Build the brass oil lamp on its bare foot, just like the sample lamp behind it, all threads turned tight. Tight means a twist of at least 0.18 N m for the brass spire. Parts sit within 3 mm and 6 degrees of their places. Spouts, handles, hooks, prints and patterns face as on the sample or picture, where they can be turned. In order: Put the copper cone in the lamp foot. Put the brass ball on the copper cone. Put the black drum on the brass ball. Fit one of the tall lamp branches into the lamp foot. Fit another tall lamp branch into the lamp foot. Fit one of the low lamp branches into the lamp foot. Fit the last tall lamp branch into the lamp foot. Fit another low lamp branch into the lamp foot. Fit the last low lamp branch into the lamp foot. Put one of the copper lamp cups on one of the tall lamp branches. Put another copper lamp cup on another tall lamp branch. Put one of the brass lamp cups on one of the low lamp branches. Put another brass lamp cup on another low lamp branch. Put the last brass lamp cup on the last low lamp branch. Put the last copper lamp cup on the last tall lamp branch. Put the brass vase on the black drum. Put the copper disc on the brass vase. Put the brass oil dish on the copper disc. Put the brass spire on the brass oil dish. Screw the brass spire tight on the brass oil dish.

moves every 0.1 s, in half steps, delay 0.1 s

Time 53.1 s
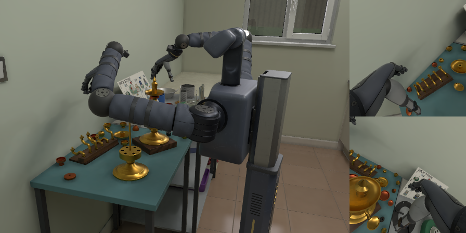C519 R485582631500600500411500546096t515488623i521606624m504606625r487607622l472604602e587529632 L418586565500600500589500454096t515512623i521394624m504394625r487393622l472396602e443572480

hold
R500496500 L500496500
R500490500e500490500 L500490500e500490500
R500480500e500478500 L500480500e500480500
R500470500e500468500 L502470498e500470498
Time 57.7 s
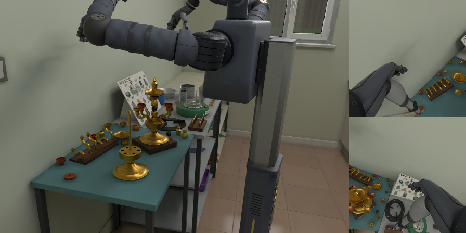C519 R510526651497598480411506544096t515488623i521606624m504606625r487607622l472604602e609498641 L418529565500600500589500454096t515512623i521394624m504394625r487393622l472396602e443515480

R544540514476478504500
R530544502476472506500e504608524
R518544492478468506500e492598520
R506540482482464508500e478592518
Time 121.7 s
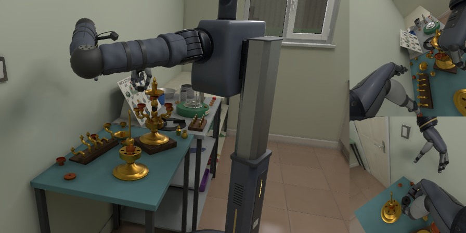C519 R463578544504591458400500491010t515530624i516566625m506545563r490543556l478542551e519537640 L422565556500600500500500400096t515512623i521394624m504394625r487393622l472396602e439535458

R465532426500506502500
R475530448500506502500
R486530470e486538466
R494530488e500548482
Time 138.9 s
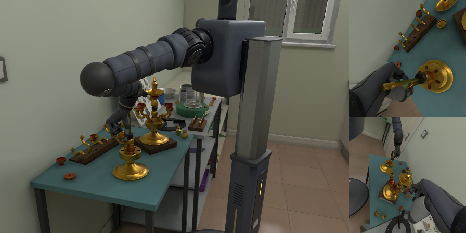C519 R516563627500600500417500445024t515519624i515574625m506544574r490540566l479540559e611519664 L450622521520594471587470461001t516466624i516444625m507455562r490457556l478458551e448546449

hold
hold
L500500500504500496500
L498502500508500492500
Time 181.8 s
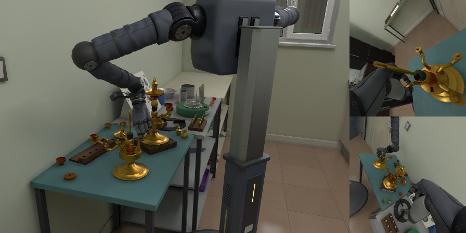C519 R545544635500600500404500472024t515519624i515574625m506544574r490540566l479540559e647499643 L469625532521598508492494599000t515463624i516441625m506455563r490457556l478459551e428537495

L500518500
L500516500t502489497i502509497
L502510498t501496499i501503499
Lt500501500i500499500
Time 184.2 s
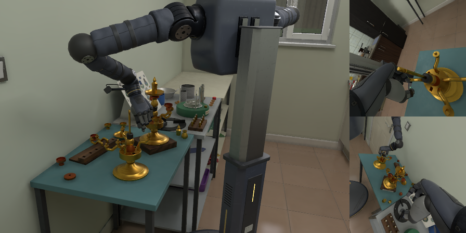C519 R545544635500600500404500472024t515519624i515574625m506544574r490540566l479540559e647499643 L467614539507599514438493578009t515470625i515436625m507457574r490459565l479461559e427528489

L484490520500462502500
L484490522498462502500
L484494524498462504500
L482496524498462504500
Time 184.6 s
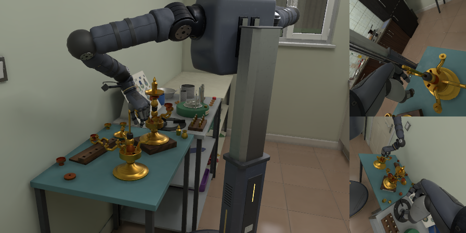C519 R545544635500600500404500472024t515519624i515574625m506544574r490540566l479540559e647499643 L463612543502599515421493560009t515470625i515436625m507457574r490459565l479461559e427526487

L480498526498462502500
L478500528498462502500
L476502528496462502500
L474504528496462502500
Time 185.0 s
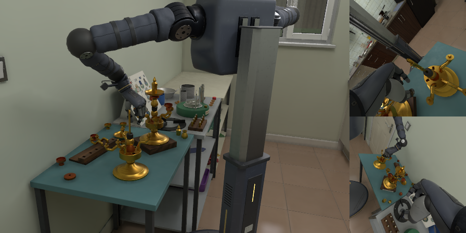C519 R545544635500600500404500472024t515519624i515574625m506544574r490540566l479540559e647499643 L459612548496599512407492536009t515470625i515436625m507457574r490459565l479461559e427526487

L474506530498464502500
L474508530498464500500
L472510532498464500500
L470512534498464502500
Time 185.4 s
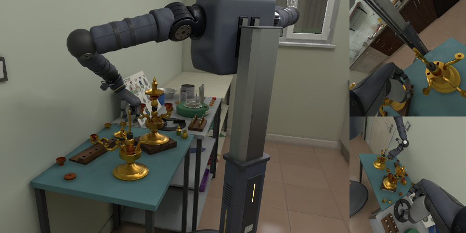C519 R545544635500600500404500472024t515519624i515574625m506544574r490540566l479540559e647499643 L452613554493599508401492509009t515470625i515436625m507457574r490459565l479461559e427527488

L470514534496464502500
L468516536496462500500e496508516
L466518538498462500500
L464520538498464500500
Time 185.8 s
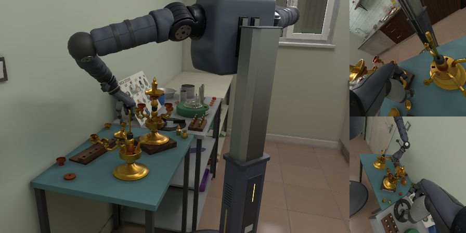C519 R545544635500600500404500472024t515519624i515574625m506544574r490540566l479540559e647499643 L445617563491600503403492478009t515470625i515436625m507457574r490459565l479461559e426529491

L462522538496464500500
L462524538496464500500
L460526540498462500500
L458528542498462500500
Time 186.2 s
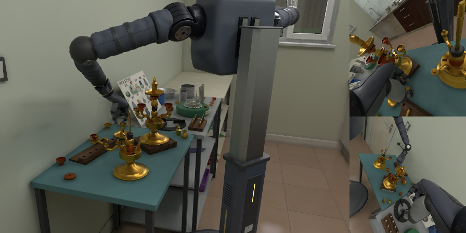C519 R545544635500600500404500472024t515519624i515574625m506544574r490540566l479540559e647499643 L436622571492600497412491453009t515470625i515436625m507457574r490459565l479461559e426534496

L456530544498464500500
L456532544498464500500
L454532543498462500500
L451534545498462498500e504524542
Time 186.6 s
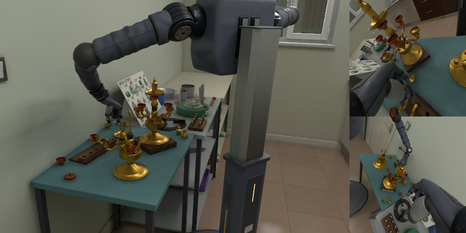C519 R545544635500600500404500472024t515519624i515574625m506544574r490540566l479540559e647499643 L426629580494600493429491431009t515470625i515436625m507457574r490459565l479461559e427540503

L449536547498464498500
L449540547498464500500
L456546542498466500500
L462546536498472500500
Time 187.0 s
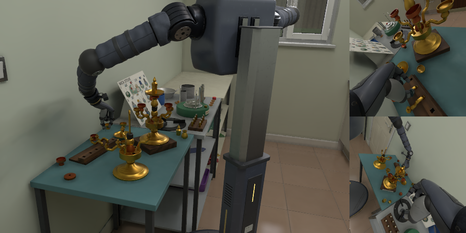C519 R545544635500600500404500472024t515519624i515574625m506544574r490540566l479540559e647499643 L417637589498599490447490416009t515470625i515436625m507457574r490459565l479461559e429547514

L476542522500484500500
L490536508500494500500
L498522500
hold
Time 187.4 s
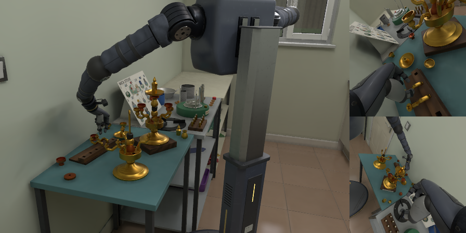C519 R545544635500600500404500472024t515519624i515574625m506544574r490540566l479540559e647499643 L413645593500599489456490411009t515470625i515436625m507457574r490459565l479461560e432552521

hold
hold
L500508502504496500500
L500518502506494498500
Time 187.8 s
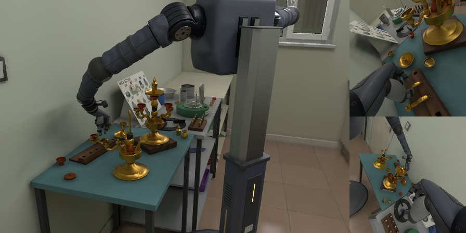C519 R545544635500600500404500472024t515519624i515574625m506544574r490540566l479540559e647499643 L413646593499600490457491410009t515470625i515436625m507457574r490459565l479461559e433553521

L500526500
L500526500502498500500
L502524500
L500520500
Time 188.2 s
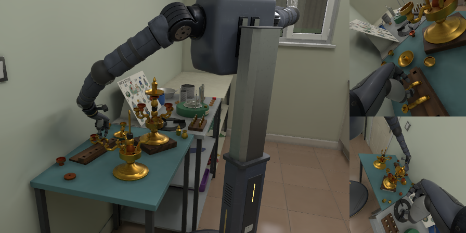C519 R545544635500600500404500472024t515519624i515574625m506544574r490540566l479540559e647499643 L413651593500600492459493409009t515470625i515436625m507457574r490459565l479461560e435556523

hold
L500502500
hold
Lt500494500i501505500
hold
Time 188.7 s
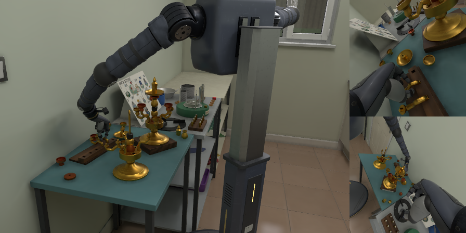C519 R545544635500600500404500472024t515519624i515574625m506544574r490540566l479540559e647499643 L413653593500600492459493409009t515470625i515436625m507457574r490459565l479461560e436557524

Lt500494500i501505500
Lt500495500i500505500
Lt500498499i500501499
Lt501493497i501506497m500500499l500500499
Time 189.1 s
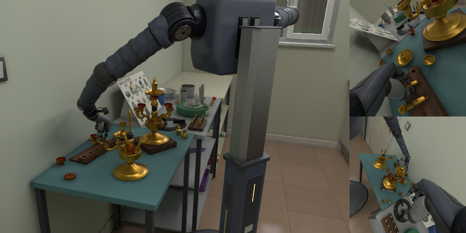C519 R545544635500600500404500472024t515519624i515574625m506544574r490540566l479540559e647499643 L413653593500600492459493409001t515465625i516441626m507457574r490459565l479461559e436557524

Lt501487495i502512495m500500497r500500497l500500497
Lt501484495i502515495l501500497
L500496500t501485495m500500497r500500497
L500488500m500500497r500500497l501499497
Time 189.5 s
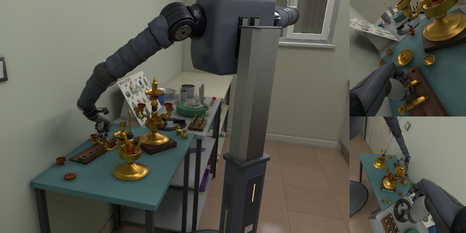C519 R545544635500600500404500472024t515519624i515574625m506544574r490540566l479540559e647499643 L413653593500600492459493409000t515464624i516442625m507456571r490459563l479461557e436557524

L500482500m500500497
L500478500m500500497r500500497l500500498
L500476500m500500497r500499497l500500498
L500478500
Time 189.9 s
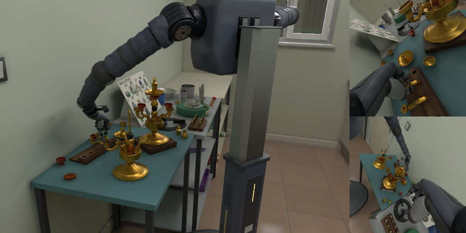C519 R545544635500600500404500472024t515519624i515574625m506544574r490540566l479540559e647499643 L413649593500600492459493409000t515463624i516442625m507456567r490459559l479460554e434555521

L500484500m500500497r500499498l500499498
Le494492498
hold
Lm500499498r499499499l500499499
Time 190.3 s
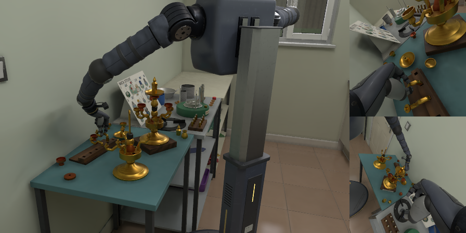C519 R545544635500600500404500472024t515519624i515574625m506544574r490540566l479540559e647499643 L413647593500600492459493409000t515463624i516442625m507456564r490458557l479459552e433553520

L500500498
L502494496500502500500
L508480494500504500500
L522470484500512500500
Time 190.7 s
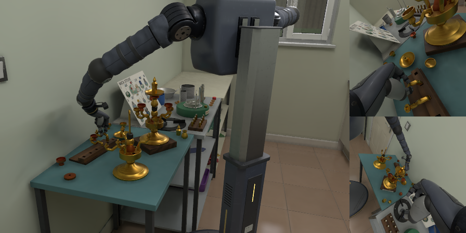C519 R545544635500600500404500472024t515519624i515574625m506544574r490540566l479540559e647499643 L413646593500600492458493410000t515463624i516442625m507455563r489458556l478459551e432552519

L540466468500524500500
L554466457500534500500
L561464453502538500500e485466452
L563462453500538500500
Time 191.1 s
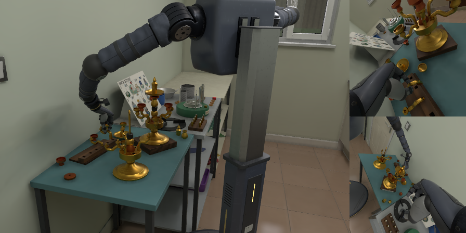C519 R545544635500600500404500471024t515519624i515574625m506544574r490540566l479540559e647500643 L422639586498600493442493419000t515463624i516442625m507455563r489458556l478459551e429546508

L563462453500538500500
L563462453500540500500
L563462451500540498500
L563462451500538498500
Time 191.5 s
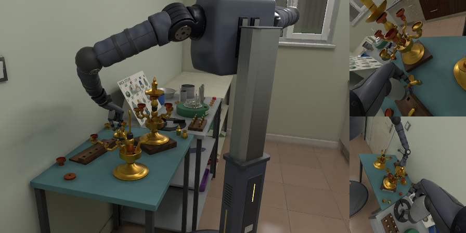C519 R545544635500600500404500472024t515519624i515574625m506544574r490540566l479540559e647500643 L435630576495600494421493439000t515463624i516442625m507455563r489458556l478459551e427539500

L563464453500538500500
L561464453500538500500
L559462453500538498500
L559462453500540498500
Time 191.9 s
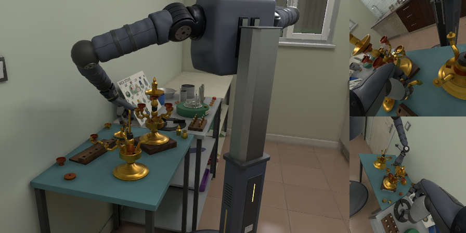C519 R545544635500600500404500472024t515519624i515574625m506544574r490540566l479540559e647500643 L450622564494600497406493468000t515463624i516442625m507455563r489458556l478459551e427533493

L559462455500540500500
L559462455500538500500
L559464455500538500500
L557464453500538500500
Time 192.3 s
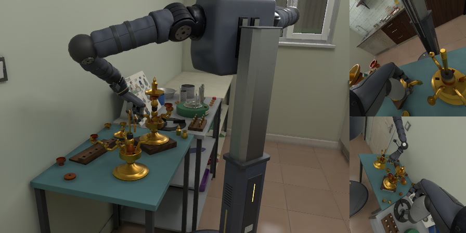C519 R545544635500600500404500471024t515519624i515574625m506544574r490540566l479540559e647500643 L461614556493600499401493493000t515463624i516442625m507455563r489458556l478459551e427529489

L555464455500538498500
L548464457500538498500
L542468462500536500500
L532474466500536500500e498494502
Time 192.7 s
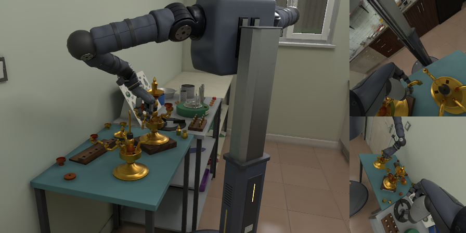C519 R545544635500600500404500471024t515519624i515574625m506544574r490540566l479540559e647500643 L473606545493600502403493524000t515463624i516442625m507455563r489458556l478459551e427526487

L524484470500538498500e496496510
L516492472500538498500e498504510
L510498476500538500500
L504500478500538500500
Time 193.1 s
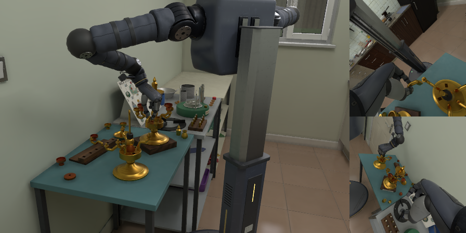C519 R545544635500600500404500471024t515519624i515574625m506544574r490540566l479540559e647500643 L477604540494600504412493547000t515463624i516442625m507455563r489458556l478459551e427527488

L502502478500538500500
L500506480500538500500
L500506482500540500500
L498508482500540500500
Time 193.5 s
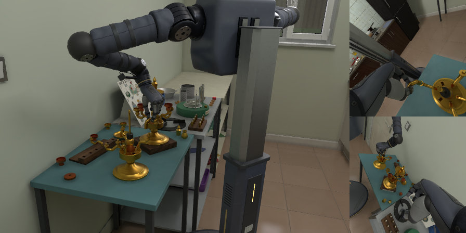C519 R545544635500600500404500472024t515519624i515574625m506544574r490540566l479540559e647500643 L478605535496600506432493573000t515463624i516442625m507455563r489458556l478459551e427530491

L496508482498538500500
L496510482498538500500
L496510482500538498500
L494510484500538498500
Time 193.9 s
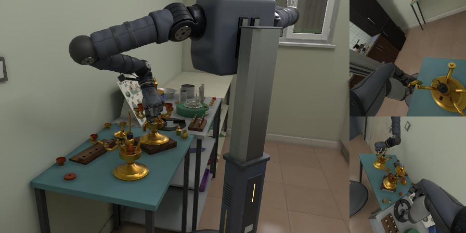C519 R545544635500600500404500472024t515519624i515574625m506544574r490540566l479540559e647500643 L477607532498600506453493588000t515463624i516442625m507455563r489458556l478459551e427532493

L492512484500540500500
L492512484500540500500
L492512484500538500500
L492512486500538500500
